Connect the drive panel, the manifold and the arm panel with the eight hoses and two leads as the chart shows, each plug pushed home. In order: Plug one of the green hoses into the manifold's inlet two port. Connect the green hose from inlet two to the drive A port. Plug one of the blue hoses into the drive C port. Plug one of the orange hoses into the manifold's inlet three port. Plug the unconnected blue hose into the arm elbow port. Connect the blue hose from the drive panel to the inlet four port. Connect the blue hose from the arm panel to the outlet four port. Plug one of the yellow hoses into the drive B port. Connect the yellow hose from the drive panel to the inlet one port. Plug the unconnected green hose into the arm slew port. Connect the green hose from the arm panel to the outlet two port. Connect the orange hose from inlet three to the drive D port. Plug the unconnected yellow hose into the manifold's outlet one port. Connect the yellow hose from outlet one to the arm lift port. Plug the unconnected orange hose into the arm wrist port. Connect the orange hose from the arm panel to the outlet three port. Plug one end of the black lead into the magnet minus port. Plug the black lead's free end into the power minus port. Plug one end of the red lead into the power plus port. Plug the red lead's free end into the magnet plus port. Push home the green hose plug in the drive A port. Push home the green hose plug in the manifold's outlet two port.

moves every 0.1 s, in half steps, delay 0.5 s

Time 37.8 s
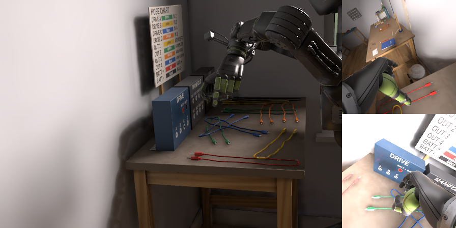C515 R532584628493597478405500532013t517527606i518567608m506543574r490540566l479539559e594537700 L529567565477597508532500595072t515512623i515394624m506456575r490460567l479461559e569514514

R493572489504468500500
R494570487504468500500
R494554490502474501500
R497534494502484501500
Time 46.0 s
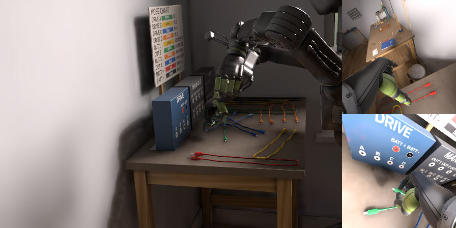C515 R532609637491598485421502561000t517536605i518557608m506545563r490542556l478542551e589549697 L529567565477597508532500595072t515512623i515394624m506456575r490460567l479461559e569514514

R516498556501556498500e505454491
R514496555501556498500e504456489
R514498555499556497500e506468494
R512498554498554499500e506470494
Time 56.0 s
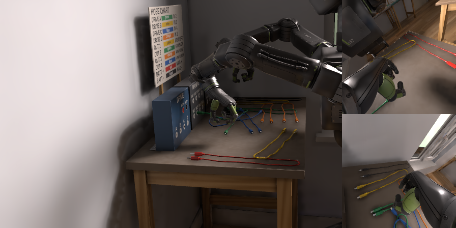C515 R574589730490597522591500541009t517530606i518564608m506544574r490541566l478539560e627531723 L537605620490598483415500553014t517473606i517433608m506457575r490460566l478461560e551535581

hold
B500496500
B499486500
B498472500
B498461500
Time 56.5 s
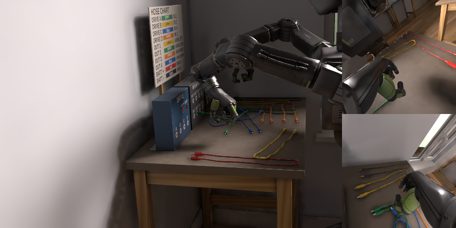C515 R574589729490597522591500541009t517530606i518564608m506544574r490541566l478539560e627531722 L537605620490598483415500553014t517473607i517433608m506457575r490460566l478461560e551535581

B498454500
B498454499
B498460500
B498472500
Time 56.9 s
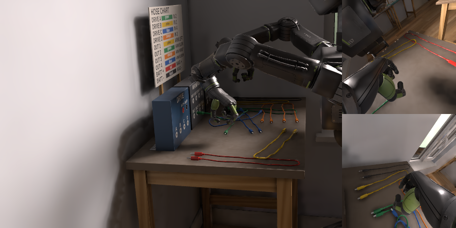C515 R575588732491597522591500541009t517530606i518564608m506544574r490541566l478539560e628531725 L538605622490598484415500553014t517473607i517433608m506457575r490460566l478461560e552535583

R498492487 B499486500
hold
hold
hold
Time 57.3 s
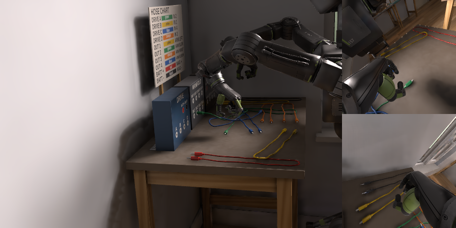C515 R583589752490597521591500540009t517530606i518564608m506544574r490541566l478539560e635531742 L546605642489598483415500553014t517473607i517433608m506457575r490460566l478461560e559535600

hold
hold
hold
hold
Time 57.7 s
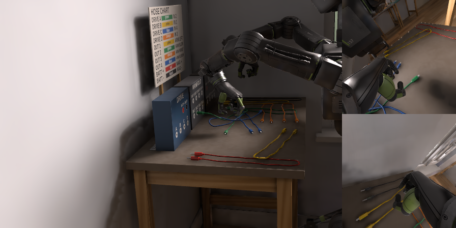C515 R585588756490597522591500541009t517530606i518564608m506544574r490541566l478539560e637531749 L548605646490598484415500553014t517473607i517433608m506457575r490460566l478461560e562535607

hold
hold
L503504502
L503512506e496518507
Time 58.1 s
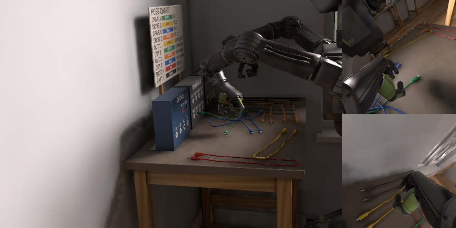C515 R585589756490597522591500541009t517530606i518564608m506544574r490541566l478539560e638531749 L548605647489598483415500553014t517473607i517433608m506457575r490460566l478461560e562535607

L503514506e492524505
L502512504e494522503
L503508502
hold
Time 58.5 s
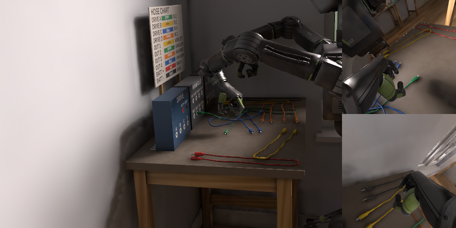C515 R585589756490597522591500541009t517530606i518564608m506544574r490541566l478539560e637531749 L548605646490598484415500553014t517473607i517433608m506457575r490460566l478461560e562535607

hold
hold
hold
hold
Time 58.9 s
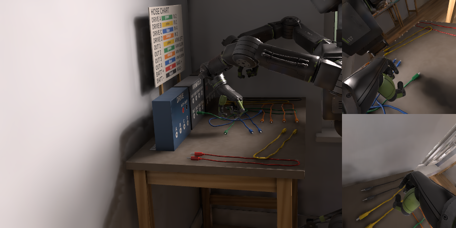C515 R585589756490597522591500541009t517530606i518564608m506544574r490541566l478539560e637531749 L548608648490598483415500553014t517473607i517433608m506457575r490460566l478461560e561539608

hold
L500496496
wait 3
L495506488
L489516479500502500500
L482526468
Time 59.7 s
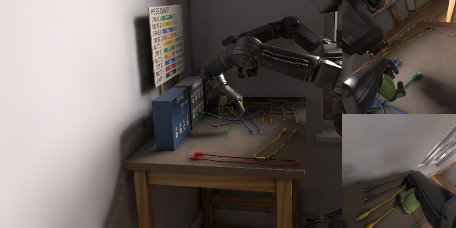C515 R585589756490597522591500541009t517530606i518564608m506544574r490541566l478539560e637531749 L548608648490598483415500553014t517473607i517433608m506457575r490460566l478461560e561539608

L478534459500504500500
L481534465e485524477
L488530477e485530482
L495526488e490528489
L500524496e496520500
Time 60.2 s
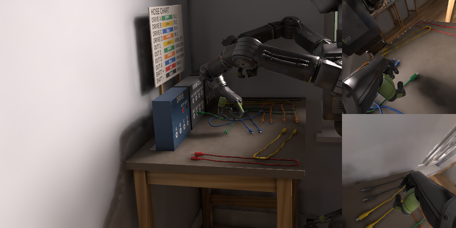C515 R585589756490597522591500541009t517530606i518564608m506544574r490541566l478539560e637531749 L547610646489598484415500553014t517473607i517433608m506457575r490460566l478461560e560539607

L503518499
L501512498
hold
hold
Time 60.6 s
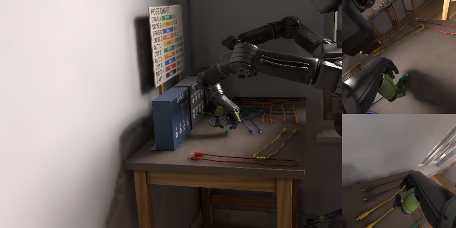C515 R585589756490597522591500541009t517530606i518564608m506544574r490541566l478539560e638531749 L543617640489598484416500555014t517473607i517433608m506457575r490460566l478461560e557544602

hold
L502502497t500495500i500505500
L502498497
hold
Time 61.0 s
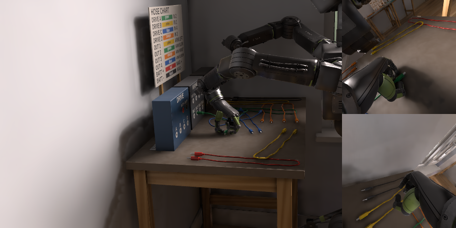C515 R585589756490597522591500541009t517530606i518564608m506544574r490541566l478539560e638531749 L543621639489598484416500555013t517473606i517433608m506457575r490460566l478461560e556547602

L501498498i500505500
Li500505500
Lt500499500
Lt500497500i500505500
Lt501499499i501503498m500500499l501500499
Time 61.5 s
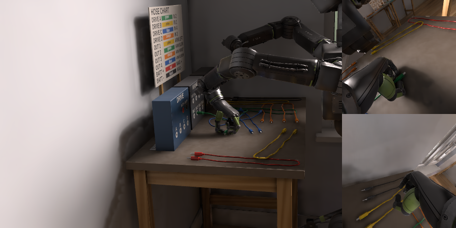C515 R585589756490597522591500541009t517530606i518564608m506544574r490541566l478539560e637531749 L543621639489598484416500555009t517470606i518436608m506457575r490460566l478461560e556547602

Lt501493496i501508495m500500497r500500497l501500498
Lt502488493i503512492l501500497
Lt502486493i503512493m500500497r500500497
Lt502486494i502513493m500500497r500500497l501500497
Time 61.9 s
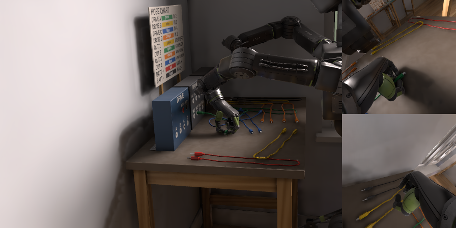C515 R585589756490597522591500541009t517530606i518564608m506544574r490541566l478539560e637531749 L543621639489598484416500555005t517468606i518441608m506457575r490460566l478461560e556547602

Lm500500497r500500497
Lt503487494m500500497r500500497l501500498
Li502514492m500500497r500500497l500500498
hold
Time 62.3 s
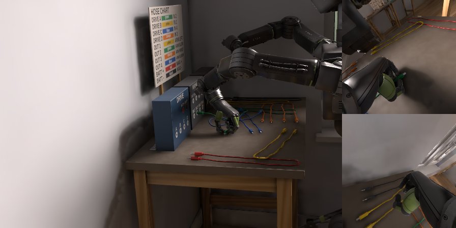C515 R585589756490597522591500541009t517530606i518564608m506544574r490541566l478539560e637531749 L543621639489598484416500555001t518466605i519443607m506457572r490460564l479461558e556547602

Lm500500497r500499497l500500498
L501494498
L502488497
L499474495500504500500t503486493m500499498r500499499l500499499
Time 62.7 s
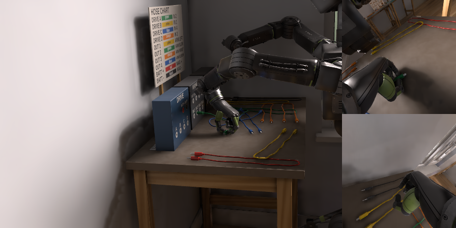C515 R585589756490597522591500541009t517530606i518564608m506544574r490541566l478539560e638531749 L543621639489598484416500555000t517465605i519443607m506457568r490460561l479461555e556547602

L494458490502508501500
L487446478502518501500
L481440465502530501500m500499499r499499499l500499499
L474448454503540499500
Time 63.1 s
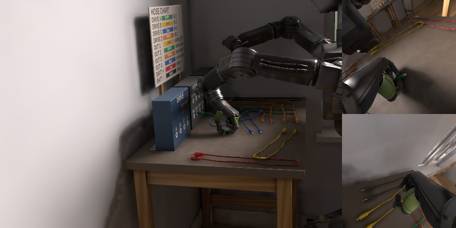C515 R585589756490597522591500541009t517530606i518564608m506544574r490541566l478539560e638531749 L543621639489598484416500555000t517465605i519443608m506456565r490460558l479461553e556547602

L466464447503548499500
L462482443502552501500
L463492441502554501500
L463498441502554501500e503478448
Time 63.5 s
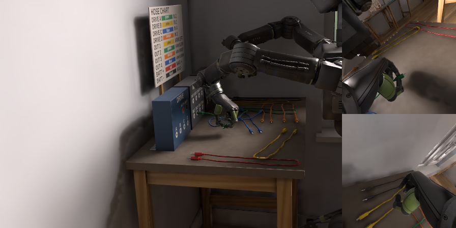C515 R585589756490597522591500541009t517530606i518564608m506544574r490541566l478539560e638531749 L541613637488598485421499561000t517465605i519443608m506455563r490459557l479460552e557542599

L462498443502554501500
L461498440502554501500
L461500440503554499500
L463506441501552498500
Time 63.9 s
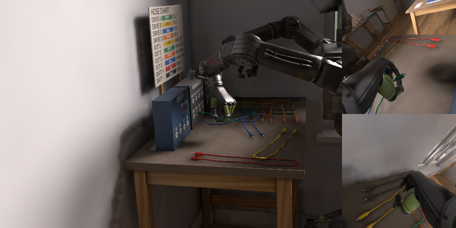C515 R585589756490597522591500541009t517530606i518564608m506544574r490541566l478539560e637531749 L534605627483598492446498584001t517465605i519443608m506455563r490458556l478459551e557534589

L465514445501550498500
L468518456502544501500
L474520466502534501500e501526447
L482514480500520500500e497528466
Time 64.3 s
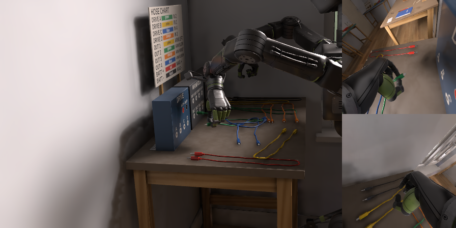C515 R585589756490597522591500541009t517530606i518564608m506544574r490541566l478539560e638531749 L525605615482598501484496599001t517465605i519443608m506455563r490458556l478459551e557530576

L487506490500508500500e498514487
L495500497
hold
hold
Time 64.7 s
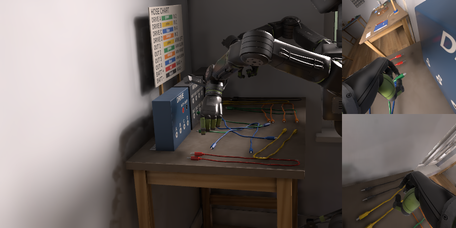C515 R585589756490597522591500541009t517530606i518564608m506544574r490541566l478539560e638531749 L517608604484598508521495598001t517465605i519443608m506455563r490458556l478459551e559531561

hold
hold
L486500504501504498500
L472500509499508497500
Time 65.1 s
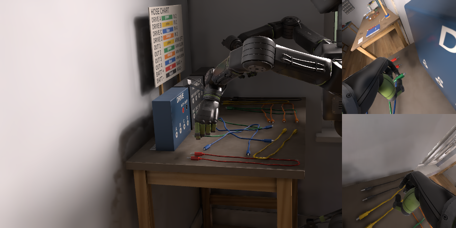C515 R585589756490597522591500541009t517530606i518564608m506544574r490541566l478539560e638531749 L514610601485598510530495595001t518465605i519443608m506455563r490458556l478459551e559534557

L461498514498510496500
L458498517498510496500
L462498513499506497500
L471498510
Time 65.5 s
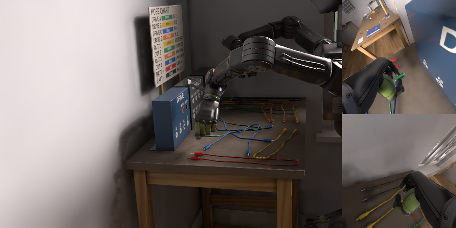C515 R585589756490597522591500541009t517530606i518564608m506544574r490541566l478539560e638531749 L514610601485598510530495595001t518465605i519443608m506455563r490458556l478459551e559534557

L478498506502502501500
L484498504
L489498503
L492498502
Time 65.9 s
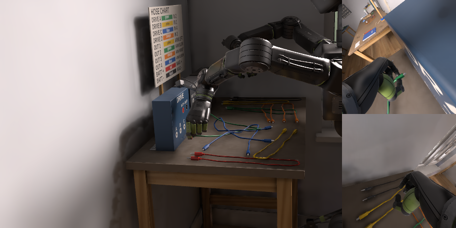C515 R585589756490597522591500541009t517530606i518564608m506544574r490541566l478539560e638531749 L507610604489599509536495593001t518465605i519443608m506455563r490458556l478459551e557536561

L493498500
L496498500
L496498500
hold
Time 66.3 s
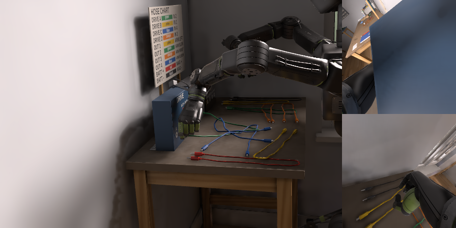C515 R585589756490597522591500541009t517530606i518564608m506544574r490541566l478539560e638531749 L501610606490599510537495593001t518465605i519443608m506455563r490458556l478459551e556538564

hold
hold
L496498500
L494498499
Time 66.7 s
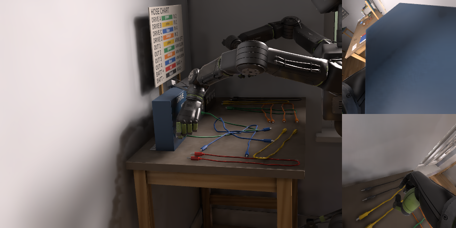C515 R585589756490597522591500541009t517530606i518564608m506544574r490541566l478539560e638531749 L500610606489599510537495593001t517465605i519444608m506455563r490458556l478459551e556538566

L493498500
L492498502
L489498503
L489498503t505487493r500499499l500499500
hold
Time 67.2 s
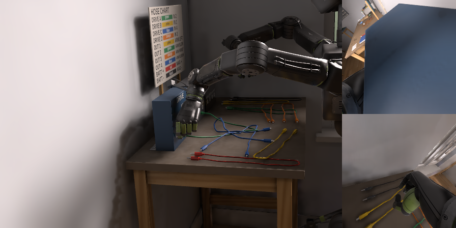C515 R585589756490597522591500541009t517530606i518564608m506544574r490541566l478539560e637531749 L499610607489599510537495593001t517465605i519444608m506455563r490458556l478459551e556538566

hold
hold
L492496502
L494496503
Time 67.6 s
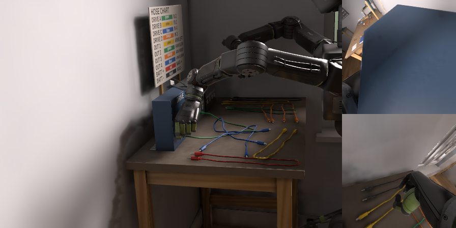C515 R585588756490597522591500541009t517530606i518564608m506544574r490541566l478539560e637531749 L499610606490599510537495593000t515464605i519443608m506455563r490458556l478459551e555539566

hold
L495498501
hold
hold
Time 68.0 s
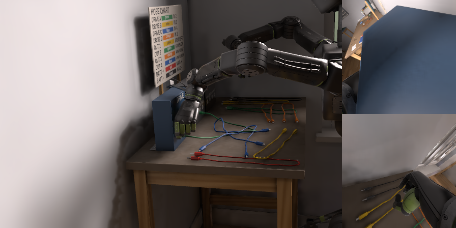C515 R585588756490597522591500541009t517530606i518564608m506544574r490541566l478539560e637531749 L498610607489599510537495593001t516465605i519444608m506455563r490457556l478458551e555539567

L500498500
L506498497
hold
hold
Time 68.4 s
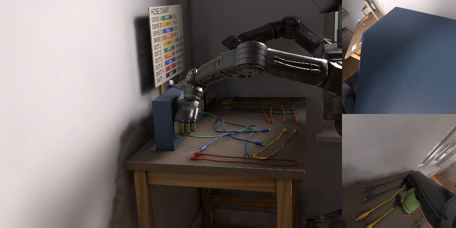C515 R585588756490597522591500541009t517530606i518564608m506544574r490541566l478539560e637531749 L498610607489599510537495593001t517465605i519444608m506455563r490457556l478458551e555539567

hold
hold
hold
L504498498
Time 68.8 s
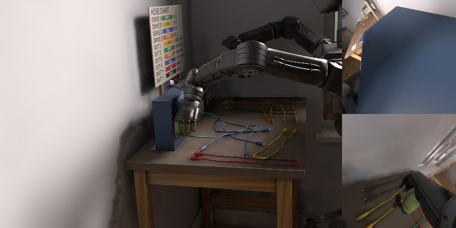C515 R585589756490597522591500541009t517530606i518564608m506544574r490541566l478539560e637531749 L498610607489599510537495593001t518465605i519444608m506455563r490457556l478458551e555538566

hold
hold
hold
L504498498501498503500t502491496i502509495
Lt500498499i500502499
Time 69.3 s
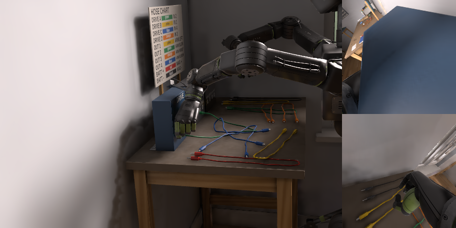C515 R585589756490597522591500541009t517530606i518564608m506544574r490541566l478539560e638531749 L498610607489599510537495593001t518465605i519444608m506455562r490457556l478458551e555538566

L502498497501500503500t500502500i500499500
Lt499504501i499497500
L502498497501500498500t499506501i499494500m500500501r500500501l500500501
L501494498500500496500t499506501i499493499m500501505r500501504l501502503
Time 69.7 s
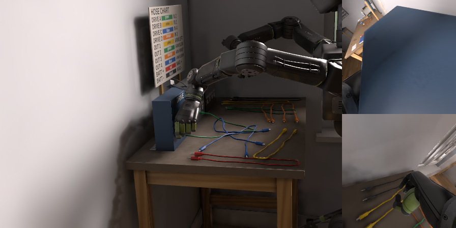C515 R585589756490597522591500541009t517530606i518564608m506544574r490541566l478539560e638531749 L499610607489599510538495593001t519465605i519444608m506455562r490457556l478458551e555538566

L502488497t499503500i499495500m500502507l501503504
L506482497t500499500i500498500m500502508r500502506l501501503
L526474492501498503500m500500506r500500504l500500502
L544470484502494508500t500498500i500501500m500500504r500500504l500500502
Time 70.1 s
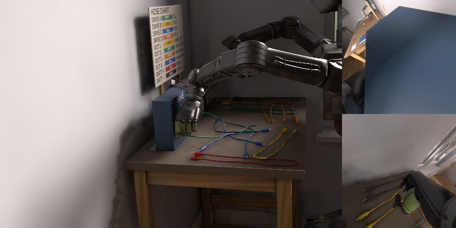C515 R585589756490597522591500541009t517530606i518564608m506544574r490541566l478539560e638531749 L499610607487599510537495593004t519467606i518442608m506455562r490457556l478458551e556538566

L562470478503492511500m500500503r500500502e522468459
L567476477506490510500r500500502l500500502
L552482482503492506500r500500502
L529490490501496503500l501500502
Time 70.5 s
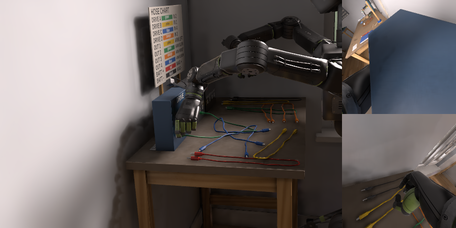C515 R585589756490597522591500541009t517530606i518564608m506544574r490541566l478539560e638531749 L499608606489599510537495593011t518472607i518435608m506457569r490459560l478460555e556537565

L512494495r500501501
L505498499r500501501
Ll500501501
hold
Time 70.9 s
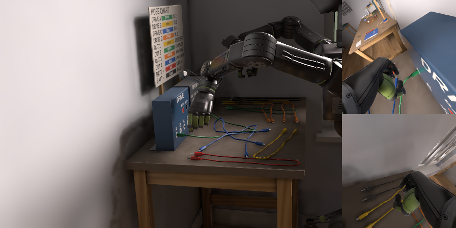C515 R585589756490597522591500541009t517530606i518564608m506544574r490541566l478539560e638531749 L511602603482598512532495594009t518470607i518436608m506457574r490459564l478460557e560531557

hold
hold
hold
L500498500
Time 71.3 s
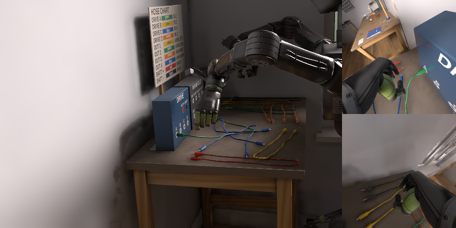C515 R585589756490597522591500541009t517530606i518564608m506544574r490541566l478539560e637531749 L515601602480597512531495595009t518470607i518436608m506457574r490460566l479460559e561530554

hold
L500498500
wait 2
L507498500500492500500t500503500i500497500
L513498501500482500500
L520498502500468500500
L527500502500456500500
